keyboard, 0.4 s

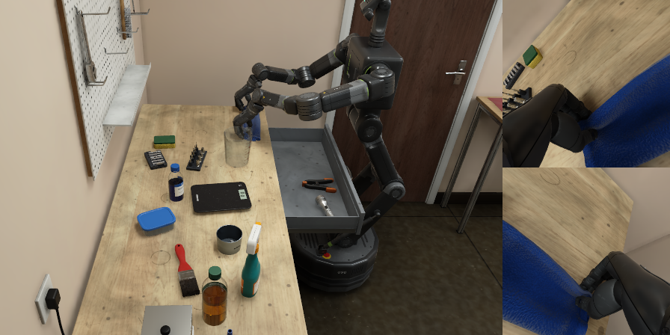R 19 1072 2114, 14 99 0, -99 14 -6, 6, tips 14 28 124, 19 49 125, 3 49 125, -13 47 122, -28 49 109. L 21 1073 1863, 14 99 1, 99 -14 -5, 5, tips 15 -27 124, 22 -48 125, 2 -47 125, -13 -47 121, -28 -49 109. Base. Camera 1242, 3 56 83, 100 -5 0

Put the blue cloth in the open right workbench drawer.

R> d1 r9 x6 thumb 0 1 0 index 0 -2 -1 L> d1 r8 x5 thumb 0 -1 0
